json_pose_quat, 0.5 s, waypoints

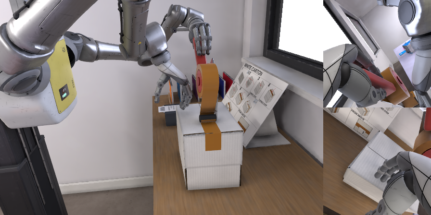R 485 -35 1059, -30 1 -95, 95 -3 -30, 74, tips 11 6 134, 24 96 135, 6 96 135, -12 96 131. L 605 3 1210, -2 -58 -81, -1 81 -58, 16, tips 16 -33 134, 22 -66 136, 6 -65 134, -11 -56 130. Base. Camera 429 -822 1365, 3 92 -38, 99 -7 -9
{"right": {"position": [0.485, -0.035, 1.059], "rotation": [0.110, -0.712, -0.686, 0.104], "gripper": 0.074, "thumb": [0.011, 0.006, 0.134], "index": [0.024, 0.096, 0.135], "middle": [0.006, 0.096, 0.135], "ring": [-0.012, 0.096, 0.131]}, "left": {"position": [0.605, 0.003, 1.210], "rotation": [0.011, 0.003, -0.952, 0.307], "gripper": 0.016, "thumb": [0.016, -0.033, 0.134], "index": [0.022, -0.066, 0.136], "middle": [0.006, -0.065, 0.134], "ring": [-0.011, -0.056, 0.130]}, "base": [0.000, 0.000, 0.000]}

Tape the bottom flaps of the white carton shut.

{"right": {"position": [0.511, -0.119, 1.058], "rotation": [0.080, -0.716, -0.689, 0.078], "thumb": [0.012, 0.006, 0.134], "middle": [0.006, 0.095, 0.136]}, "left": {"position": [0.606, 0.070, 1.205], "rotation": [0.014, 0.002, -0.950, 0.313], "gripper": 0.001, "thumb": [0.011, -0.067, 0.119], "index": [0.021, -0.043, 0.126], "middle": [0.006, -0.050, 0.126]}}
